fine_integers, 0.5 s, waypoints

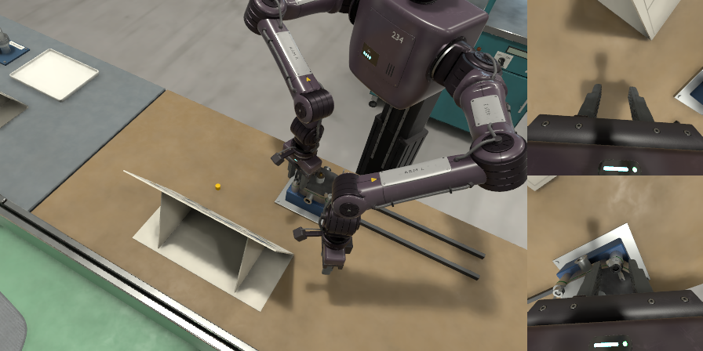R 418 56 112, 0 0 -100, 9 -100 0, 40. L 506 299 91, -1 0 -100, -60 -80 1, 40. Base. Camera 971 598 1088, -38 -49 -78, -82 56 5
41769,5571,11200,31347,1428,-12,4028,50552,29929,9081,29765,-9880,-70,4042,0,0,0

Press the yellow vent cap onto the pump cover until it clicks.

42920,4322,14202,31343,1503,-13,4028,50545,29883,9117,29765,-9881,-63,4042,0,-4,0
